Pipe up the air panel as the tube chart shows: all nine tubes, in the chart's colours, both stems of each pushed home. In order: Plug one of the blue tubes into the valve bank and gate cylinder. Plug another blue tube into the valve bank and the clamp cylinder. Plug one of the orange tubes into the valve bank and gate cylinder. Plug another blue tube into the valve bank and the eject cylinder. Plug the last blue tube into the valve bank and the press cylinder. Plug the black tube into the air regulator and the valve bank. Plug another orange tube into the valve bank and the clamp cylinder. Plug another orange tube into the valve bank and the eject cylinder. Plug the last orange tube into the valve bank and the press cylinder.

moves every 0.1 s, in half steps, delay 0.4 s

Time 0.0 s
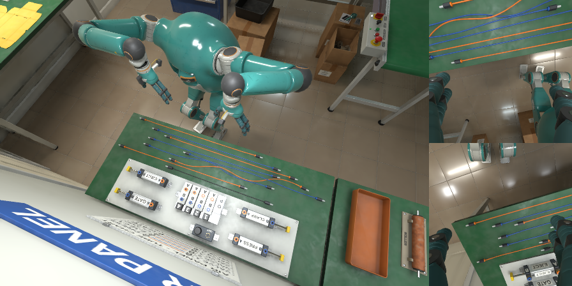C567 R423682389500600501582500443126t500425646i512574647m488574647e362637428 L505683347500600501418500557126t500575645i512426647m488426647e569653375

hold
B499501501
B497505503
B494510505
B491514507
B488519510
B486523512
B483526514
B481529516
B480531518
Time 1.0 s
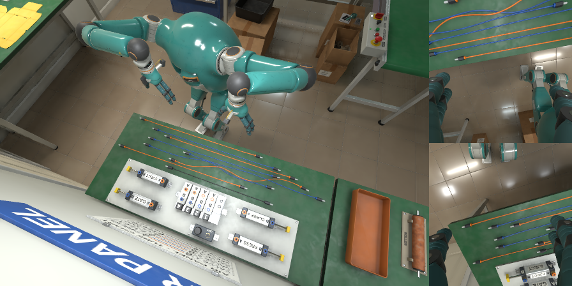C567 R430682387500600501583500444126t500425646i512574647m488574647e370637426 L513683348500600501417500556126t500575645i512426647m488426647e578653377

B478533519
B477535519
B476537520
B476537521
B477537520
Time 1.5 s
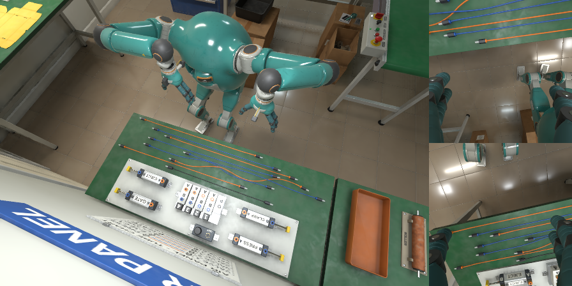C567 R453682385500600501586500449126t500425646i512574647m488574647e392637419 L539683350500600500414500551126t500575645i512426647m488426647e603653384

B477535519
B478534519
B479532518
B482529516
B484526514
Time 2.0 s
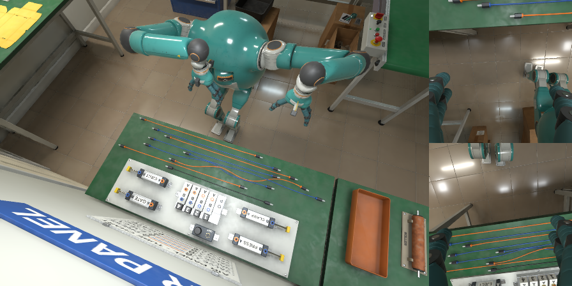C567 R483682384500600501590500456126t500425646i512574647m488574647e420637414 L572683356500600500410500544126t500575645i512426647m488426647e633653394

B486522512
B488518510
B491514508
B494509505
B497505502
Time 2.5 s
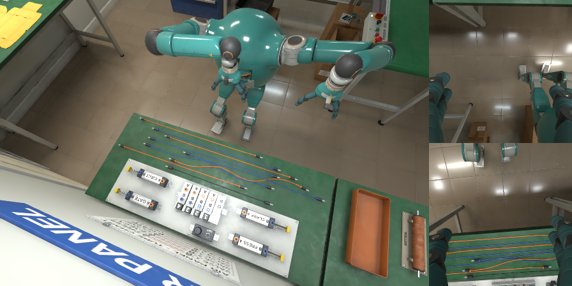C567 R508682384500600501592500461126t500425646i512574647m488574647e442637410 L598683362500600500408500539126t500575645i512426647m488426647e655653403

hold
hold
hold
hold
hold
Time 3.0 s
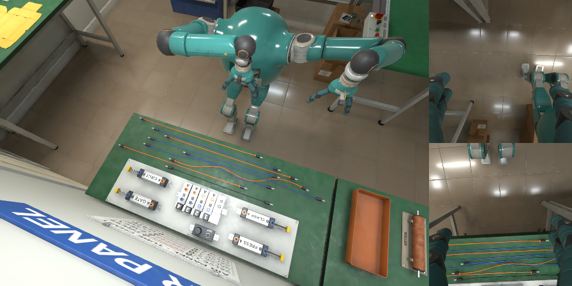C567 R516682385500600501593500463126t500425646i512574647m488574647e448637410 L607683364500600500407500537126t500575645i512426647m488426647e662653406

R500498500 L500498500
R500490500e501508492 L500490500e501502494
R502476502e504508486 L500476502e501498490
R502462502498500500500e505496489 L500464502498500502500e499484490
R502450502e509484493 L500452502e499472492
R500444502e510476497 L502444502e497464494
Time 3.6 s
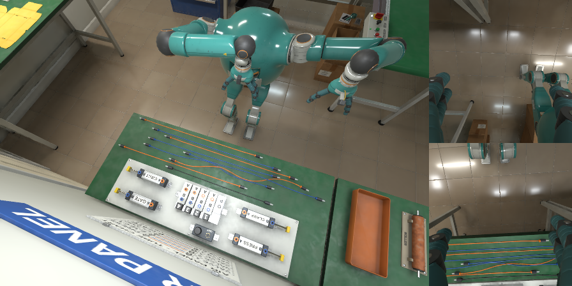C567 R516681385500600501593500463126t500425646i512574647m488574647e448638409 L606682364500600500407500537126t500575645i512426647m488426647e661653405

R500450502500500502500e510472501 L500452502500500500500e496460498
R502460502e507470505 L500462500e500460504
R502464500e505470507 L500464500e501460506
R500466500498500500500e505472507 L500466502e501460506
R500466500e505470511 L500464502498500500500e503456510
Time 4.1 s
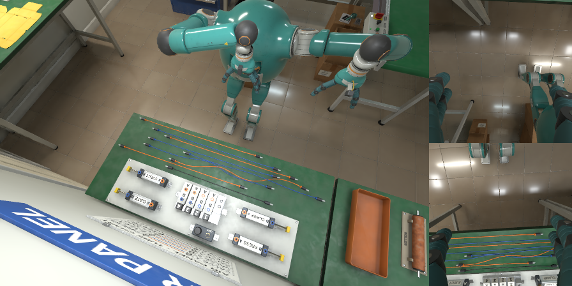C567 R516667386500600499593500464126t500425646i512574647m488574647e450633408 L606669365499600499407500537126t500575645i512426647m488426647e661646404

R500464502e506468513 L500462500e502450514
R500462502e508468515 L500464500e502448514
R500462502e510468517 L500464500e502444518
R502464500e512468520 L498462500e501436522
R500470498e513474522 L500468500e497430526
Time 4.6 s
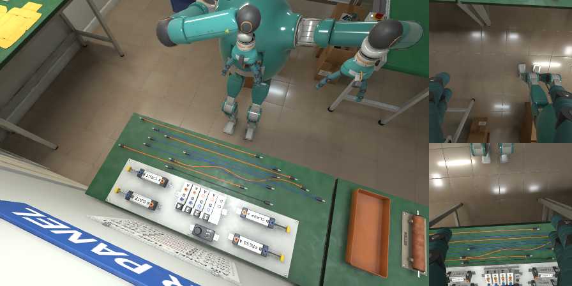C567 R516657386499600498593500464126t500425646i512574647m488574647e451624410 L607658365499600498407500537126t500575645i512426647m488426647e661634406

R499478496502500500500e513482524 L498476498502502500500e494422530
R497492494504500499500e512496520 L497492494504502500500e491430527
R497508494e505512505 L497504494502500498500
Re501516494
hold
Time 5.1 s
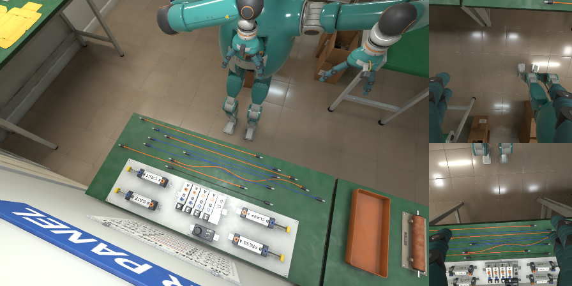C567 R516648386499600499593500464126t500425646i512574647m488574647e455617416 L607649365500600499407500537126t500575645i512426647m488426647e661615412

hold
hold
R500496502500500500500 E494502
R500498500 E473510
E443521
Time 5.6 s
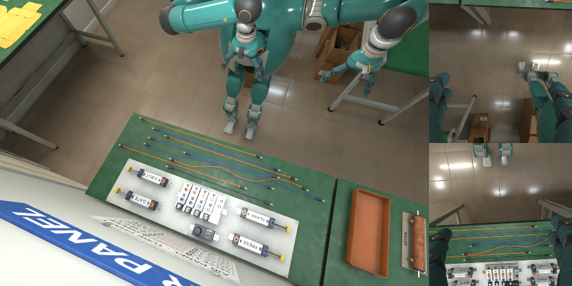C567 R516649385500600501593500464126t500425646i512574647m488574647e455619417 L606650364500600500407500537126t500575645i512426647m488426647e659611413

E416531
E405535
E416531
E445520
hold
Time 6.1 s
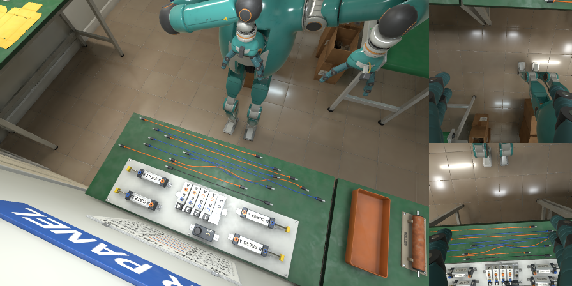C567 R516649385500600501593500464126t500425646i512574647m488574647e455619417 L606650364500600500407500537126t500575645i512426647m488426647e659611413

hold
hold
hold
hold
hold
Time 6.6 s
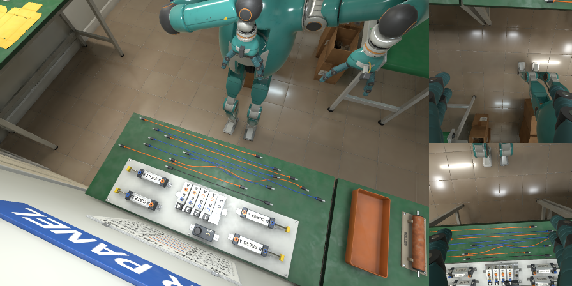C567 R516649385500600501593500464126t500425646i512574647m488574647e455619417 L606650364500600500407500537126t500575645i512426647m488426647e659611413

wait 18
R482512509500508500500t500504500i500496500m500496500e475488514 Lt500496500i500504500m500504500
R462528519500514500500t500512500i500488500m500488500e450478530 Lt500488500i500512500m500512500
R444538528498520501500e434470545 L498500501t500488500i500512500m500512500
R434546534498526501500t500510499i500490499m500490499e427480550 L498502501t500490500i500511500m500511500
R426552537501530502500t500507499i500489499m500489499e424502549 Lt500493500i500511500m500511500
R425556538501530502500t500506500i500489500m500489500e426520548 L500502500t500494500i500511500m500511500
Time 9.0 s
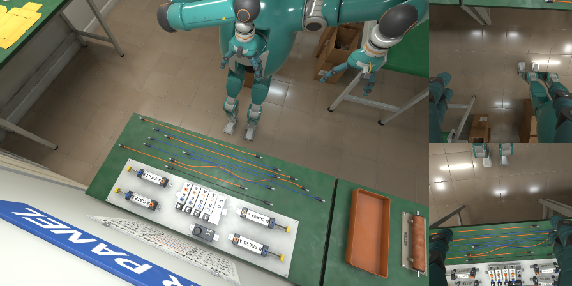C567 R512652387500600501591500459121t500430646i512569647m488569647e450616420 L606650364500600500407500537122t500570646i512431647m488431647e659611413

R425554540500530500500t500506500i500488500m500488500e430524551 L498500501t500495500i500511500m500511500
R427554539500532500500t500506500i500487497m500487497 L498502501t500494500i500511499m500511499
R423556540501534502500t500507500i500488493m500488493 Lt500493499i500511494m500511494
R425552538499532503500t500508500i500487487m500487487 L498500501t500492499i500512489m500512489
R425554538499532503500t500509499i500488487m500488487 Lt500491499i500513485m500513485
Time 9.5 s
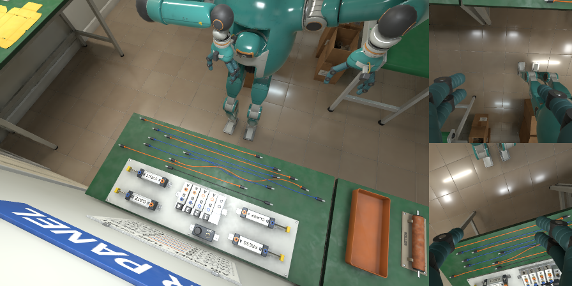C567 R493666397499600500577501436091t500443646i512551647m488551647e430617434 L606650364500600500407500537091t500557646i512449647m488449647e660611413

R425556540501532502500t500509495i500489491m500489491 L500502500t500491495i500511489m500511489
R425556540501534502500t500510492i500490496m500490496 L500502500t500491492i500510494m500510494
R425554538501534502500t500510488i500491499m500491499 L498502501t500491489i500510498m500510498
R425554538499532503500t500512488i500494499m500494499 L498502501t500488488i500505499m500505499
R425556540499532503500t500510492i500495500m500495500 Lt500490492i500505500m500505500
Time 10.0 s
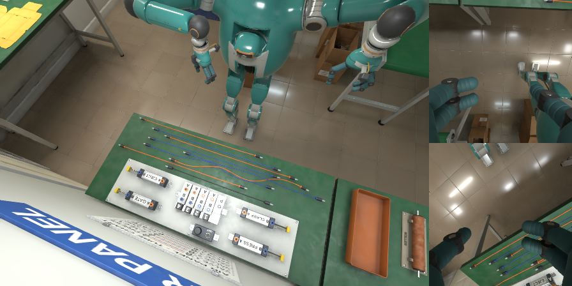C567 R472681408497600500553502415058t500455644i512530632m488530632e414624451 L606651365500600500407500537059t500545644i512469632m488469632e660611413

R425556540499534503500t500508496i500496500m500496500 L500502500t500492496i500505500m500505500
R425556538498534501500t500506499 L498502501t500494499
R425556538498532501500t500505500 L498502501t500495500
R423554540499532503500 L498502501i500500499m500500499
R425554540501532502500t500505498i500497498m500497498 Lt500495498i500502499m500502499
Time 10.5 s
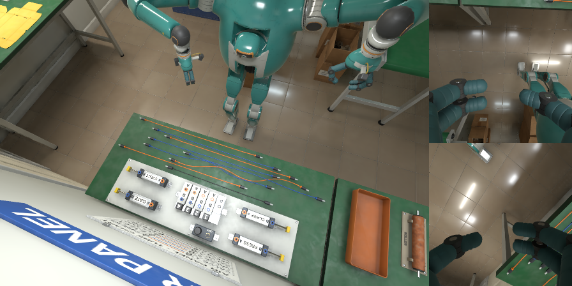C567 R452697419495600501523502403032t500472630i512521631m488521631e405629473 L606651365500600500407500537034t500529630i512478631m488478631e660611413

R425556538501532502500t500501500i500499500m500499500 L500502500t500497500i500500501m500500501
R425556538499532503500t500504499i500497499m500497499 L500502500t500498499i500502500m500502500
R425554540499532503500t500502501i500501501m500501501 L498502501t500495498i500505498m500505498
R429552538499528503500 L498502501t500498500i500499500m500499500
R433550537499526503500 Lt500499501i500498501m500498501
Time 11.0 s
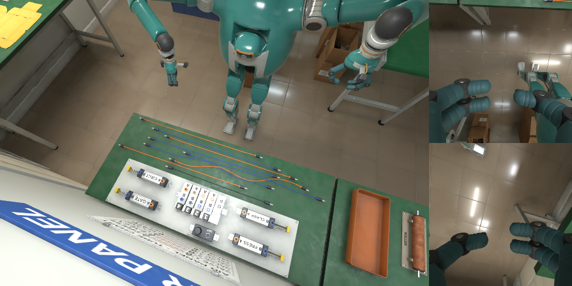C567 R431712430494600502492502400023t500478628i512518630m488518630e403630492 L605652365500600500407500537024t500522629i512481630m488481630e659611413

R443542531499522503500 L500502500
R457532523500518500500
R475518512500510500500
hold
hold
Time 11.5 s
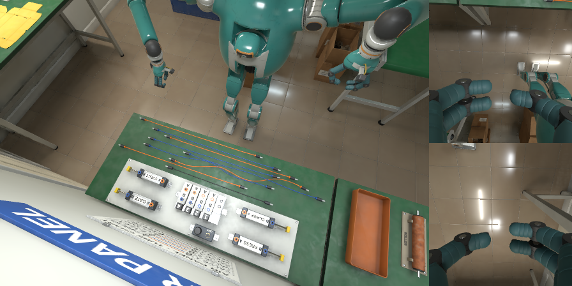C567 R413726440493600503467500406021t500480629i512518631m488518631e404630501 L605652365500600500407500537022t500520629i512481631m488481631e659611413

hold
hold
L496502501501498502500
L492506501502496506500
L488512502503494507500
L482514505504490509500
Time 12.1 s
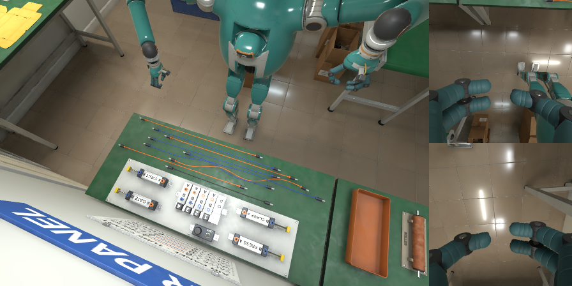C567 R409728441493600503462500407021t500480629i512518631m488518631e404630502 L605652365500600500407500537022t500520629i512481631m488481631e659611413

L477518507507488512500
L471520509508486516500e503502503
L468524510509482518500e504502505
L462524513511478522500e505506502
L458528512516472524500e504510500
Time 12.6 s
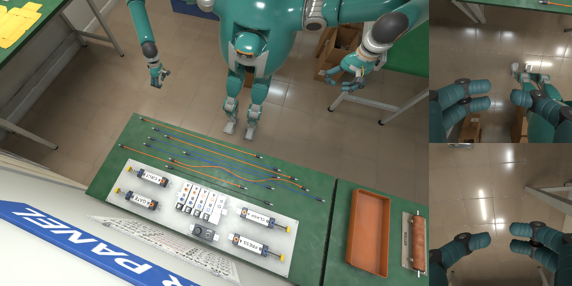C567 R409728441493600503463500407021t500480629i512518631m488518631e404630502 L601655366493600503405492530022t500520629i512481631m488481631e660612413

L454526514518470525500e506512500
L448524516521466526500e506512500
L444522517524462529500e507514502
L442520516529458530500e510514503
L442518516533454530500e509514501
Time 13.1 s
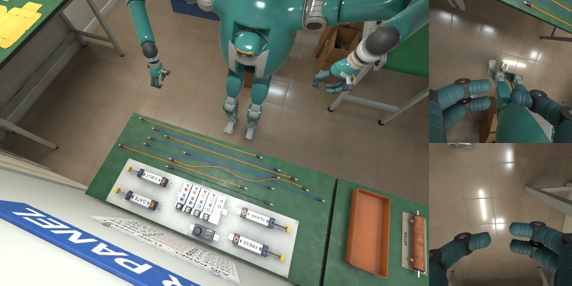C567 R409728441493600503463500407021t500480629i512518631m488518631e404631502 L589662370471595512405471505022t500520629i512481631m488481631e661613413

L442514512538450530500e509516501
L443510507542446531500e509516501
L443508503548442531500e507518497
L445506496555440530500e509518495
L447504486559436531500e510524492
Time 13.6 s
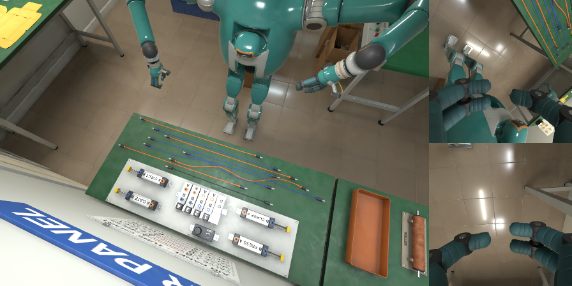C567 R409728441493600503463500407021t500480629i512518631m488518631e404630502 L573667374441579518423453457022t500520629i512481631m488481631e663616414

L449500473564430533500e511532489
L454496458569428535500e509536486
L460498441575424538500e507540484
L467502427575422538500e503546480
L477510419572426536500e499550475
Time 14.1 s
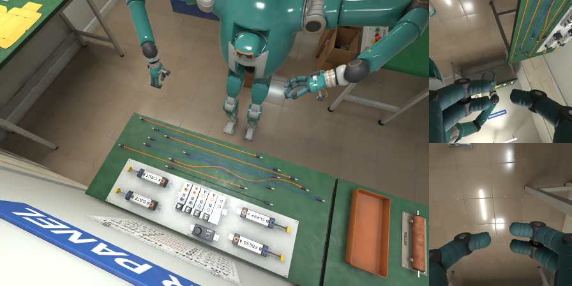C567 R409728441493600503462500407021t500480629i512518631m488518631e404630502 L558668371414550508477476406022t500520629i512481631m488481631e664622413

L486516420569430535500
L494532423570434531500
L497542431568438527500
L499556442569440523500
L499570460569442518500
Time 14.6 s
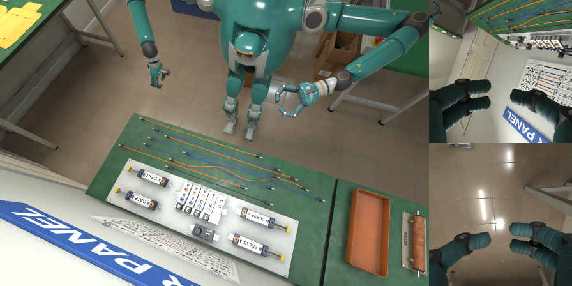C567 R409728441493600503463500407021t500480629i512518631m488518631e404631502 L550669351409526468540545420022t500520629i512481631m488481631e665634407

L500582478569446512500
L499590496569452506500
L497592514565456501500
L495592532562460495500e463536465
L497590546560462490500e460528464
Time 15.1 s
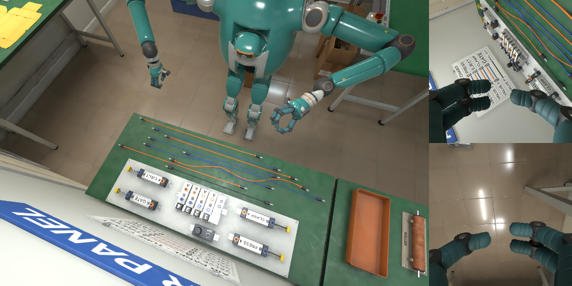C567 R409728441493600503463500407021t500480629i512518631m488518631e404630502 L550686337429540442553585494022t500520629i512481631m488481631e659648398

L498580556556466485500e461526466
L502572566553472482500e461528470
L505562569548474479500e461524472
L507552572543476477500e459520473
L510542569537480475500e460516475
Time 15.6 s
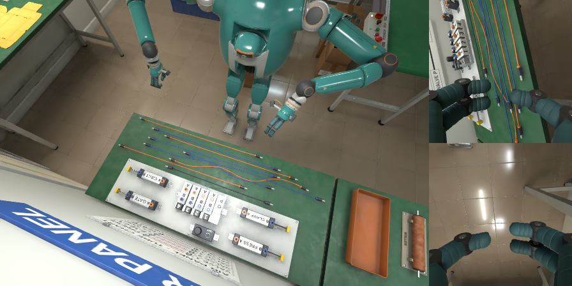C567 R409728441493600503463500407021t500480629i512518631m488518631e404630502 L550711347453575453546566559022t500520629i512481631m488481631e650658389

L513532568533484474500e461514477
L516524563529486474500e463512478
L515518554523488476500e467510481
L515512545517490478500
L516508541515492479500
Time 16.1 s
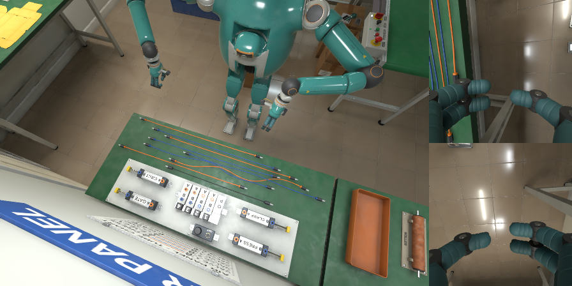C567 R409728441493600503462500407021t500480629i512518631m488518631e404630502 L553725367479595479541528587022t500520629i512481631m488481631e639664382

L514504535512494480500
L512502525509496484500
L510500520506498487500
L507500512503498492500
L505500507502498495500
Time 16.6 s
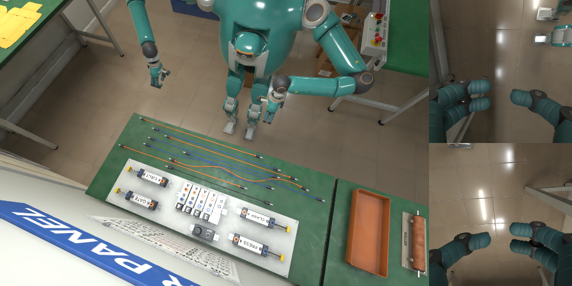C567 R409728441493600503463500407021t500480629i512518631m488518631e404630502 L558728380500600494536506593022t500520629i512481631m488481631e631666378

hold
hold
hold
B503501500
B512504500
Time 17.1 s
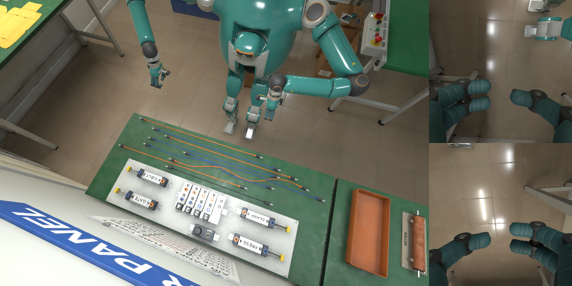C567 R409728441493600503463500407021t500480629i512518631m488518631e404630502 L559728383508600497534500594022t500520629i512481631m488481631e629667377

B524508500
B535513500
B544516499
B551519499
B557521499
B559521500
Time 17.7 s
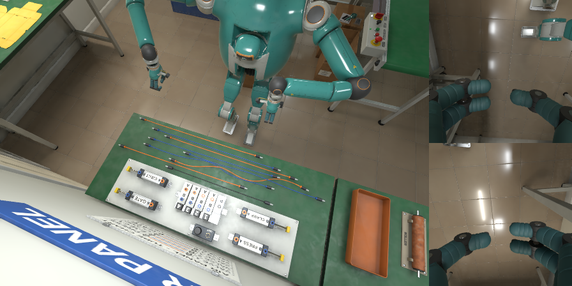C567 R409728432493600503463500407021t500480629i512518631m488518631e404630492 L559728374508600497534500594022t500520629i512481631m488481631e629667367

B559521500
B557521500
B553519499
B546517499
B538514500
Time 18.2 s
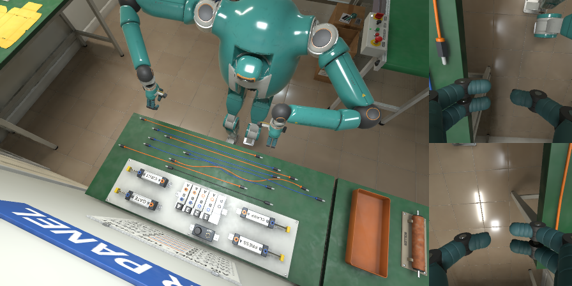C567 R408728399493600503462500407021t500480629i512518631m488518631e403630460 L558728340508600497534500594022t500520629i512481631m488481631e628667335

B528510500
L500498504 B516506500
hold
hold
hold
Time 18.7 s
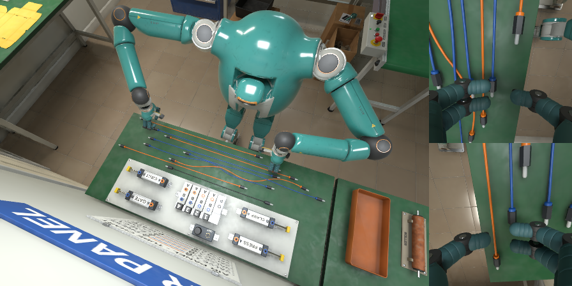C567 R408728374493600504462501407021t500480629i512518631m488518631e403630435 L557728315508600498535500594022t500520629i512481631m488481631e627667309

hold
hold
hold
hold
R501514497 L503514503
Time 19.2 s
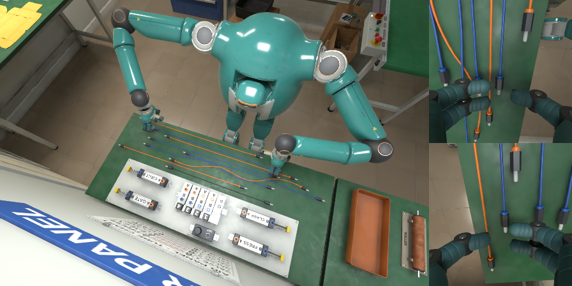C567 R408728373493600503462500407021t500480629i512518631m488518631e403630434 L557728314508600497535500594022t500520629i512481631m488481631e627667308

R504528494500498500500 L505528502
R505538491500496500500 L507536502
R503538492 L507538502
R504530494500498500500 L506534504
R501516497 L503524503
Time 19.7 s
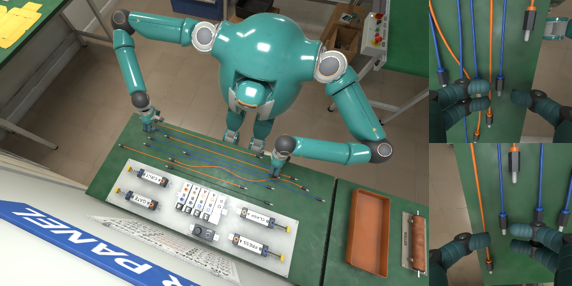C567 R408731372493600503463500407021t500480629i512518631m488518631e402632432 L558731314508600497535500594022t500520629i512481631m488481631e627668309

L503516501
L501512504
L503508507
L505504513
L507502517
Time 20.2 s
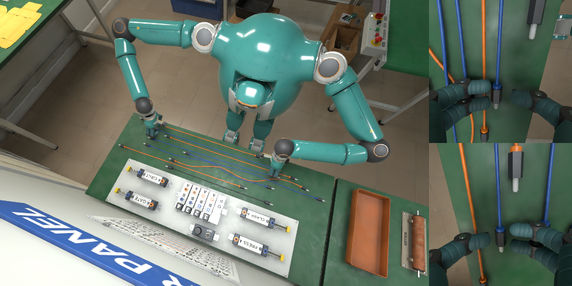C567 R409737371493600503464500407021t500480629i512518631m488518631e401636429 L559739315508600497535500594022t500520629i512481631m488481631e629672311

L506500515
L504500509
hold
L500500500
hold
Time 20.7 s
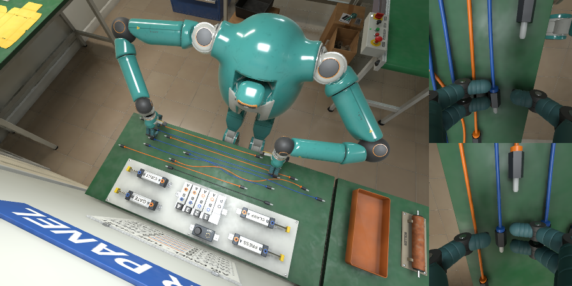C567 R409737371493600503464500407021t500480629i512518631m488518631e401636429 L561740318508600497535500594022t500520629i512481631m488481631e630673312

L499500498501498502500
R501500497 L498500494501490502500
R501502497 L496500491500484500500
R499506498498498501500 L494502491500484500500
R499510498 L495502493500488500500
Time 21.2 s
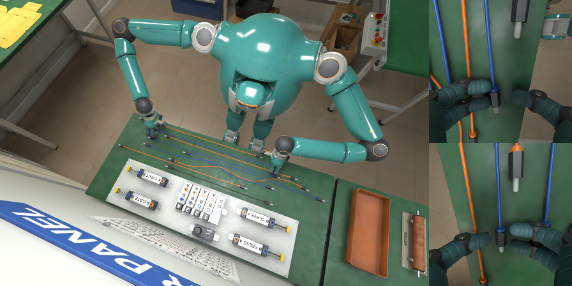C567 R409737371493600503464500407021t500480629i512518631m488518631e401636429 L561740319507600497534500594022t500520629i512481631m488481631e630673312

R500510500500500500500 L499502496500492500500
R500510500 L499502498
R500508500 L500502500
hold
hold
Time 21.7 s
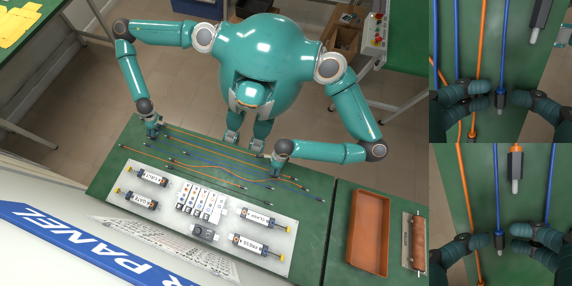C567 R409739371492600502465500406021t500480629i512518631m488518631e401637428 L560740317507600498522500597022t500520629i512481631m488481631e629674312

hold
Rt500505500i500495500m500495500 Lt500495500i500505500m500505500
hold
Ri500495500m500495500 Lt500495500i500505500m500505500
Rt500503500i500495500m500495500 Lt500497500i500505500m500505500
Rt500503500i500496500m500496500 Lt500497500i500505500m500505500
Rt500499500i500499500m500499500 Lt500497500
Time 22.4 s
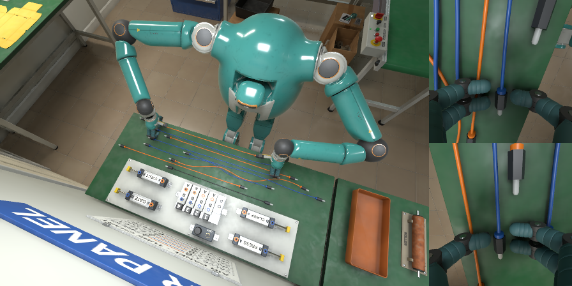C567 R409740371492600503465500406017t500482629i512517631m488517631e401638428 L560740317507600498522500598018t500518629i512483631m488483631e629674312

Rt500501498i500499499m500498498 Lt500499498i500502498m500502498
Rt500503498i500497499m500496498 Lm500502498
R500496500 L500498500t500497498i500503499m500504498
R500488500 L500490500i500502500
R502480499i500498499m500497499 L500480500m500504499
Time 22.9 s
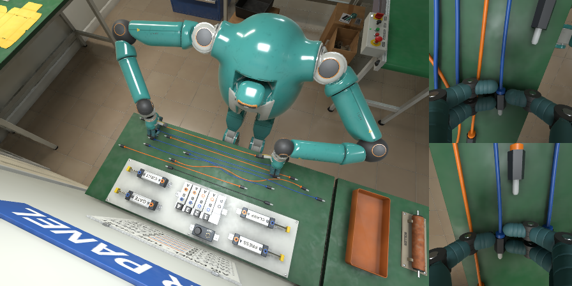C567 R409740371492600502465500406010t500485630i512511631m488513631e401638428 L560740317507600498522500597008t500514630i512490631m488488631e629674312

R504474499t500503499i500498499m500497499 L498472501t500496499i500503499
R504476499t500504499i500497499m500496499 L496476500t500495498m500505498
R502488499t500505498i500496498 L496488501i500504498
Rm500495498 L498498501
Rt500506497i500495498 Li500503499
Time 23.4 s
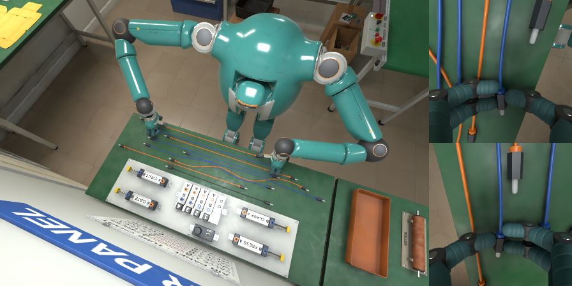C567 R409737371492600502465500406007t500486629i512510630m488511630e402636429 L560737317507600498522500598007t500513629i512491630m488489631e629673311

Ri500496498 Lt500496498
R495488493499502498500t500505497 L493488494500498504500t500495497i500504498m500505498
R487466484498506494500t500506497i500496498m500494498 L482466486495496510500t500494497m500506498
R474444472503512490500 L467442476491492516500
R466428462514518486500m500494497 L456424470485490523500
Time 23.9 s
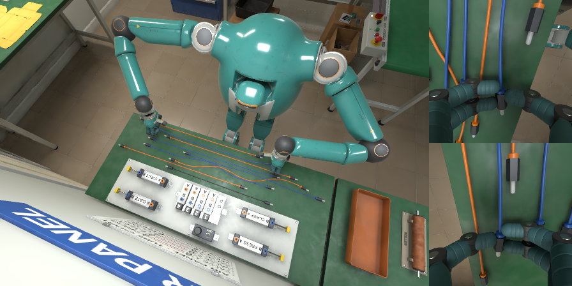C567 R409734370493600503465500406006t500487629i512509630m488510631e402635429 L559735317507600498522500598006t500513629i512491630m488489631e629672311

R462420453518518480500 L450416466483488528500
R462420448514518475500i500495498 L448416465482486531500e500466489
R462422448505518474500 L448418465485486532500
R461422451498518473500 L445416464485488532500
R459422451491518471500 L445416464483488534500
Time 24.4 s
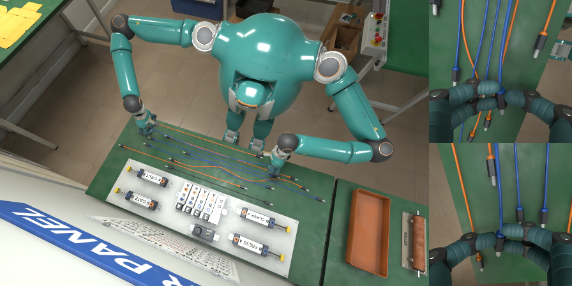C567 R404721363502600508455508411006t500487630i512509631m488510631e402633425 L551721311493599490515511598006t500513630i512491630m488490631e629666309

R458424452483516472500 L446422461485488534500
R458432454476516477500m500494497e502492478 L446432457486490531500
R459444451473518480500 L445442453488490529500
R458458448470518484500 L445456448489490528500
R460476447471518486500t500507496i500495497 L445470446491490525500t500493496i500504498m500506497
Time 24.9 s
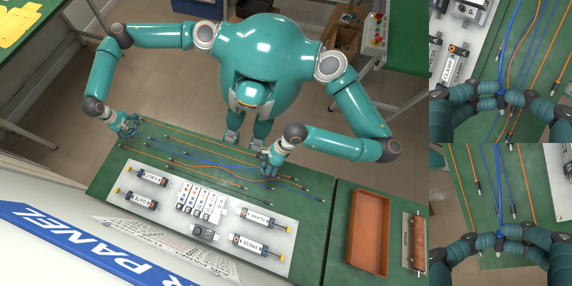C567 R394699349530595504446520419005t500487630i512508631m488510631e402634415 L535698301466590472497528596006t500513630i512491630m488490631e627660306

R461482444468518491500t500506497 L444478445492490523500i500505498m500507497
R463488444467520493500t500507496 L444484445494490522500t500492495i500506497m500508496
R464492446467520493500t500506497 L446488444493490520500
R462494446468520495500t500507496m500493497 L446492444492492518500t500491495e465518492
R463494444469522497500 L446492444492492518500e463516493
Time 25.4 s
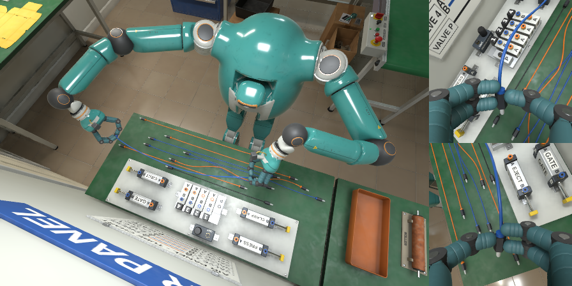C567 R383686335544586473436509424005t500487630i512508631m488510631e402636409 L520685286448576460480535592006t500513630i512491630m488489631e620663304

R462492442468524500500 L445492442493490520500e460520496
R465490443468524500500m500493496 L443490443491490521500e454520499
R463492444470524499500t500508495i500494496m500492496 L444492445490490519500
R464494441470524501500t500509495 L444492445492490518500
R465492438470526501500 L441492442492490518500
